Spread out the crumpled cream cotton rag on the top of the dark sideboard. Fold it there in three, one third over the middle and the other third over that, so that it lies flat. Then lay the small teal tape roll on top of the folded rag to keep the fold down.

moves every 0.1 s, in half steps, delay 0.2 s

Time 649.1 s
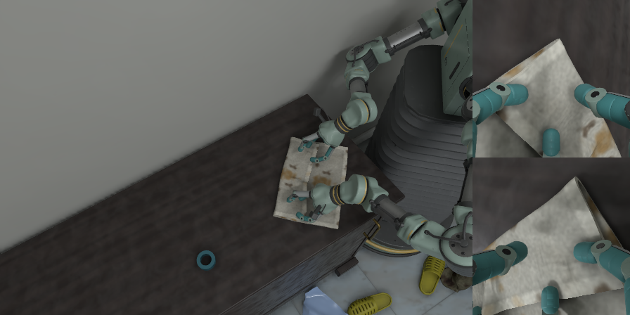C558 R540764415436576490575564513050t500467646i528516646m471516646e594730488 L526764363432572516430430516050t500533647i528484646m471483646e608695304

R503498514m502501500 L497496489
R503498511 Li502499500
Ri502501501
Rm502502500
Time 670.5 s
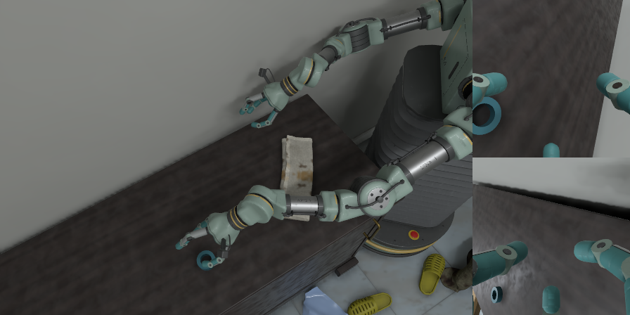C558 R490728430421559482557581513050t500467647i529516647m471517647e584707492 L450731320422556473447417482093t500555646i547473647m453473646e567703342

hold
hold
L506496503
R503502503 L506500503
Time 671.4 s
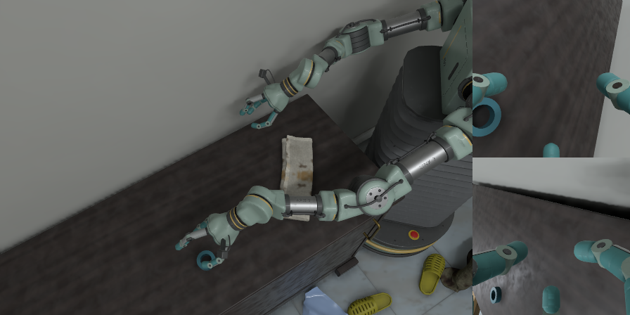C558 R490730430421559482557581513050t500467647i529516647m471517647e584709491 L450733320421556473447417482093t500555646i547473647m453473646e567704343

R503558503e500558494 L506556503e493558510
R504542501e498548496 L506540503e495548509
R504522501 L506520503
hold
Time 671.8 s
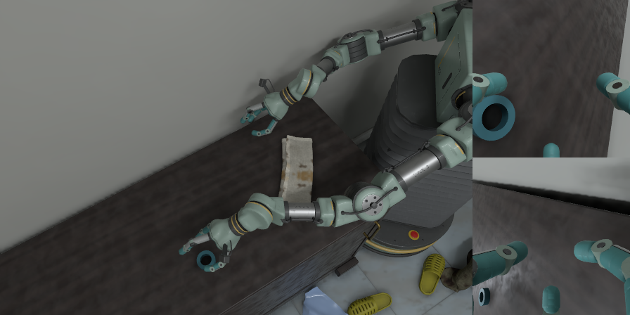C558 R490741430421559482557581513050t500467647i529516647m471517647e584720491 L450744320422556473447417482093t500554646i547473647m453473646e567715343

hold
hold
hold
hold
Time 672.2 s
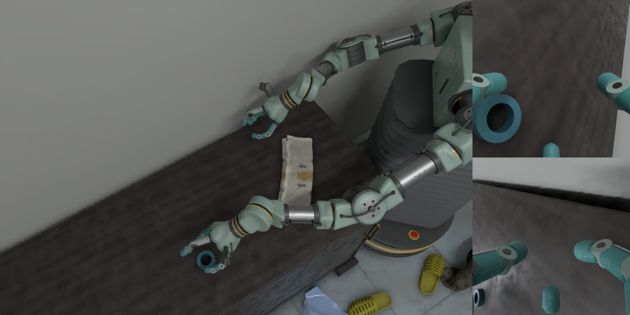C558 R490744430421559482557581513050t500467647i529516647m471517647e584723491 L450747320421556473447417482093t500554646i547473647m453473646e567719343

R503498503 L506500503
L507514501
L507528498
L507540498
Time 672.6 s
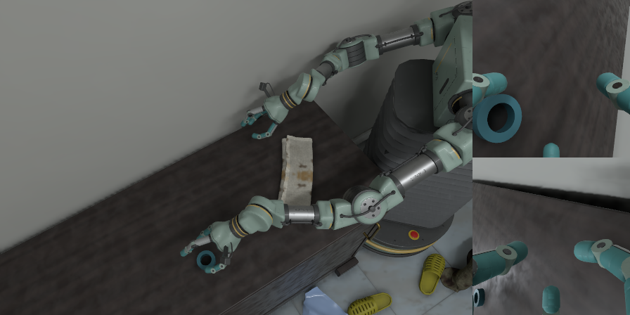C558 R490744430421559482557581513050t500467647i529516647m471517647e584723491 L450748320422556473447417482093t500555646i547473647m453473646e567719343

L506542500
L507540501
L507536501
L507530504
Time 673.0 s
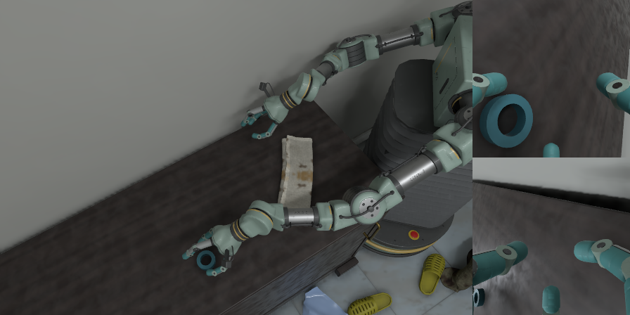C558 R490744430421559482557581513050t500467647i529516647m471517647e584723491 L450754319422556473447417482093t500555646i547473647m453473646e567721343

L506522503
L507518504
L506516503t500496500i497501500m503502500
L509512502t500495500i495503500m506503500
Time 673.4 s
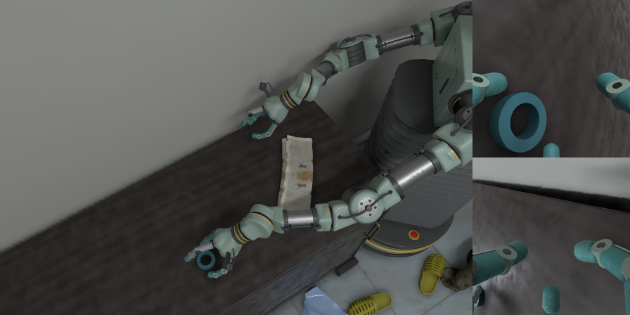C558 R490744430421559482557581513050t500467647i529516647m471517647e584723491 L450760319422556473447417482093t500555646i547473647m453473646e567723345

Lt500497500i498501500m503502500
L507500504t500498500i498501500m502501500
L509498502t500493499i492504499m507504499
L509498505t500495500i496502500m504502500
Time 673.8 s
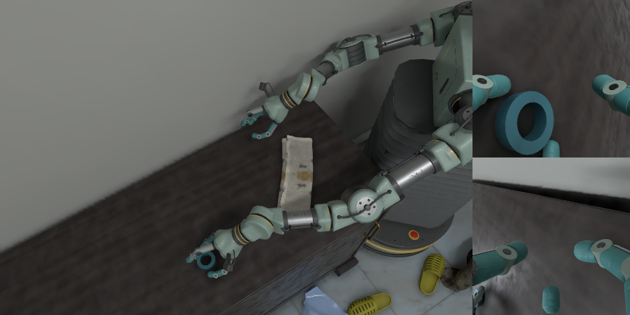C558 R490744430421559482557581513050t500467647i529516647m471517647e584723491 L450762319422556473447417482085t500551646i544475647m457475646e567724345

L510500504t500495500i496503500m504503500
Lt500499500
L509498502t500495500i492505499m507504500
Lt500498500i497501500m503501500
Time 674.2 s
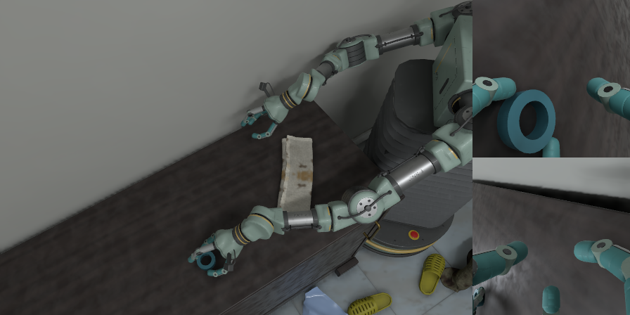C558 R490744430421559482557581513050t500467647i529516647m471517647e584723491 L450763320422556473447417482073t500545646i539478647m461478646e567724345

L507496504t500493499i491505498m509505498
Lt500500501i502499500m499499500
Lt500498500i501499500m499499500
Lt500499500i496501500m504501500
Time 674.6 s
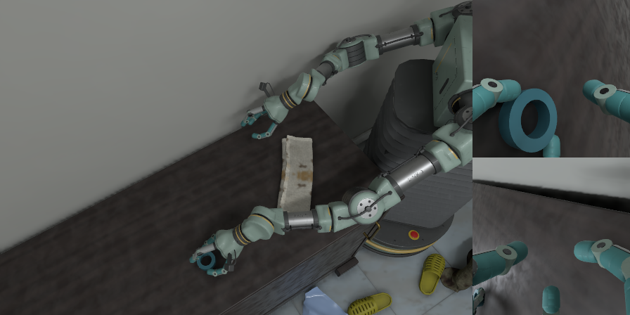C558 R490744430421559482557581513050t500467647i529516647m471517647e584723491 L451763320422556473447417482064t500540646i535481646m465481646e567725345

Lt500494499i490505499m510505499
Lt500490498i485508497m515508497
Lt500489497i483509495m517509495
Lt500493498
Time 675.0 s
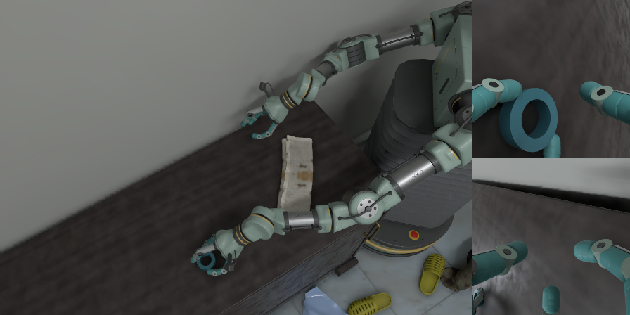C558 R490744430421559482557581513050t500467647i529516647m471517647e584723491 L451763320422556473447417482060t500537646i534482646m465482646e568725345

Lt500506502i498497500m502497500
Li499496501m502496501
L507492504i498495501m503496501
L507478504i496496501m505497501
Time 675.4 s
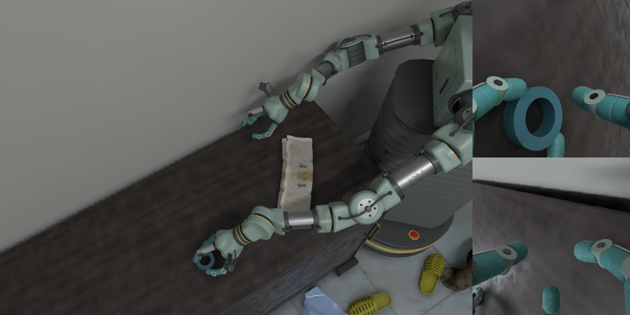C558 R490744430421559482557581513050t500467647i529516647m471517647e584723491 L451763320422556473447417482056t500532645i534484646m465484646e568725345

L507460504
L506442503m506499499
L506434503i494501499
L506440503i494502498m507501498
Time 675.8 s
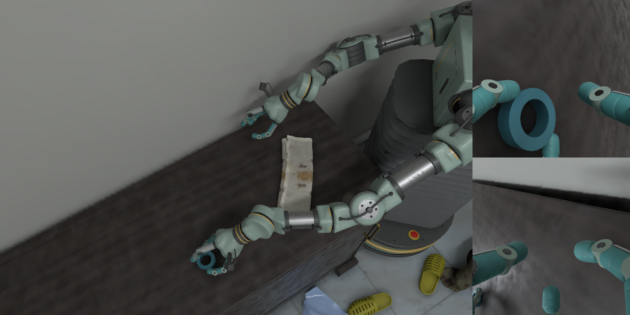C558 R490744430421559482557581513050t500467647i529516647m471517647e584724491 L451760320422556473447417482063t500537646i535478648m465479648e568724344

L507450501i493503498m507502498
Li493503498
L506480503i492504498m507503498
Lm508503498
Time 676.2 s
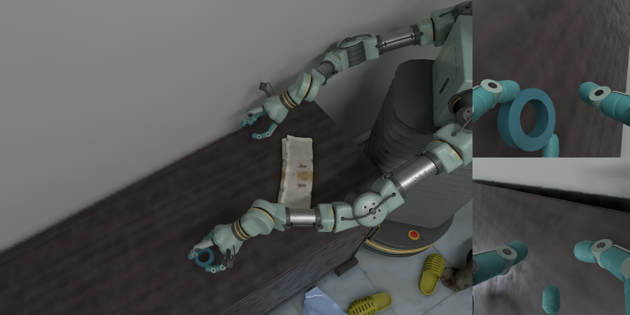C558 R490744430421559482557581513050t500467647i529516647m471517647e584724491 L451752320422556473447417482062t500537646i535479647m466479647e568721342

Li491503498
Li491503499
Lm509502499
Li490503499
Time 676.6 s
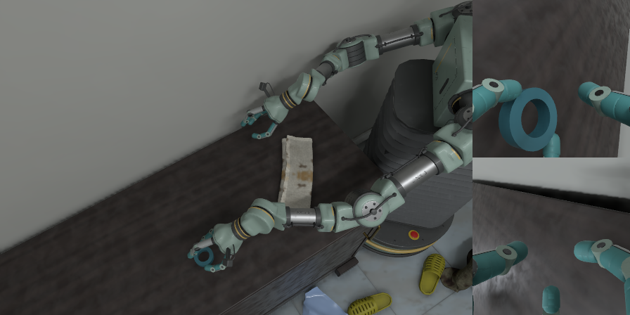C558 R490744430421559482557581513050t500467647i529516647m471517647e584724491 L451751320422556473447417482061t500537646i535481647m466481647e568721341

Li490503498m510502499
L507494504i490503498m510503498
Li489502498m511503498
hold
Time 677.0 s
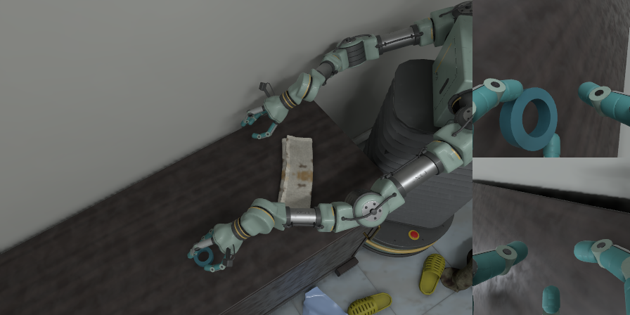C558 R490744430421559482557581513050t500467647i529516647m471517647e584724491 L451751320422556473447417482060t500537646i534482647m466481647e568721341

Lm512503498
Li488502497
Lm512503497
Lm513502497
L515494511i488502497
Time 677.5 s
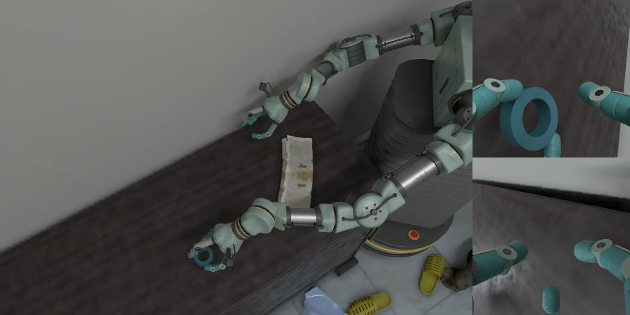C558 R490744430421559482557581513050t500467647i529516647m471517647e584724491 L451750320422556473447417482060t500537646i534482647m466482647e568721341

L529494527500502500500i487502497
L553492546500506500500m514502497
L573492565500510500500
L589490580500512500500i486502497
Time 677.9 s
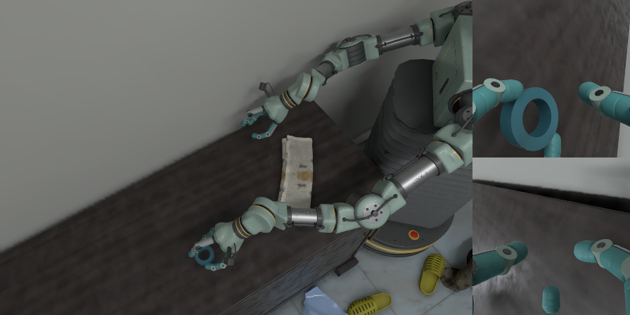C558 R490744430421559482557581513050t500467647i529516647m471517647e584724491 L452750321421556473447417482060t500537646i534482647m466482647e570722339

L597490590500514500500m515502496
L603490595500514500500
L603490598500514500500i485501497m516502496
L603490598501514499500
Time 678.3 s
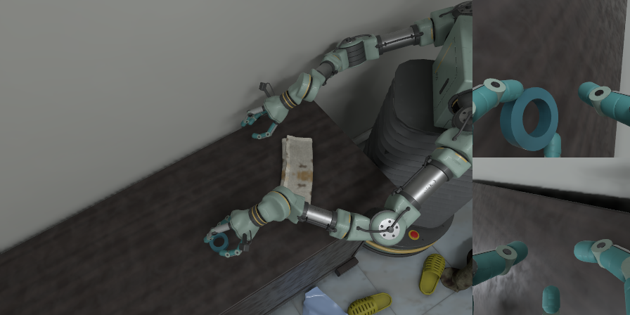C558 R490744430421559482557581513050t500467647i529516647m471517647e584724491 L464749332420556477446417485060t500537646i534482647m466482647e580727329

L603490598501514499500m516501496
L604490596501516499500
L604490596500516500500i484502496m517501496
L604490596500516500500e522508488
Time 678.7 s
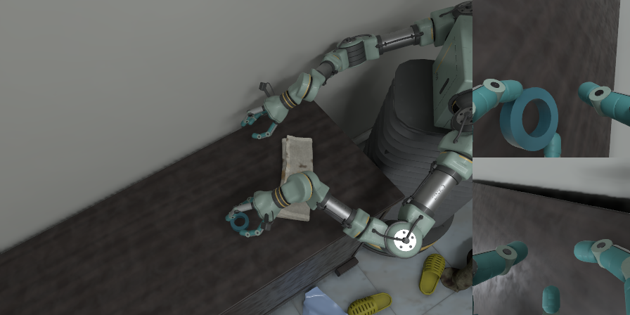C558 R490744430421559482557581513050t500467647i529516647m471517647e584723491 L480748347419556484445417489060t500537646i534481647m466482647e588728321

L603492598500514500500
L603490598501514499500i483502496
L603490598500514500500m518502495
L603490598500514500500
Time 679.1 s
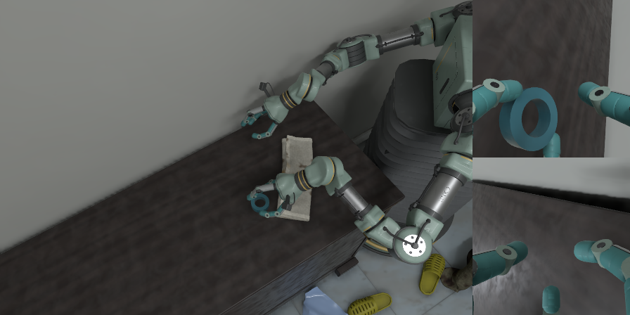C558 R490744430421559482557581513050t500467647i529516647m471517647e584723491 L497747362417555491445417494060t500537646i534481647m466481647e593728318

L601492597500514500500i482503496
L596492591500514500500
L588496581500514500500
L573506568i481503495m519502495
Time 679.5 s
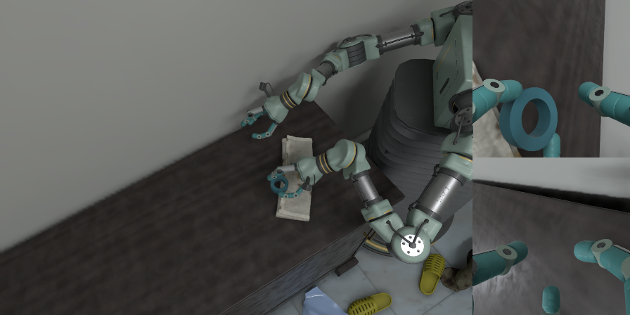C558 R490744430421559482557581513050t500467647i529516647m471517647e584723491 L513746378417555497445417498060t500537646i534481647m467481647e592731319

L557520553501508499500
L540534537
L523544522499504499500i480503495
L512548511m520502495
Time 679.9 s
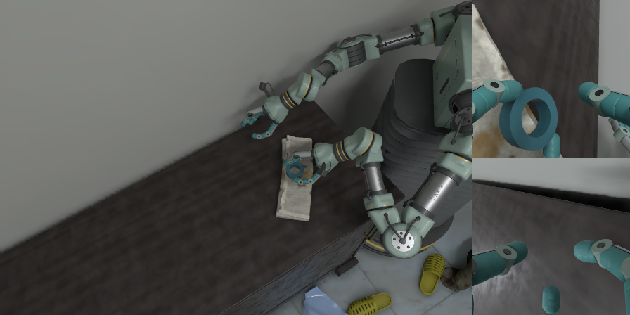C558 R490744430421559482557581513050t500467647i529516647m471517647e584723491 L525747389417555502445417502060t500537646i534481647m467481647e590736324

L506546505
L503538503500500500500
L504530501i479503495m520503495
L503520500
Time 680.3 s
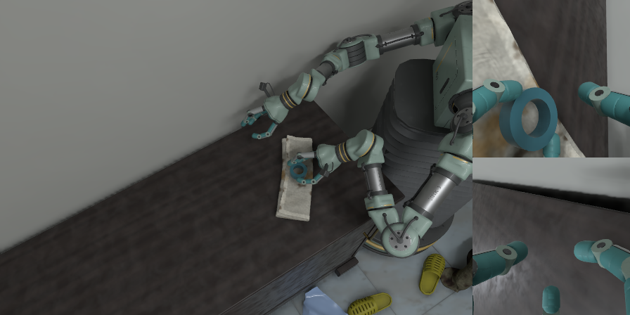C558 R490744430421559482557581513050t500467647i529516647m471517647e584723491 L528755392417556503444417503060t500537646i534481647m467481647e592740324

Lm521503494
Li478504494
hold
hold
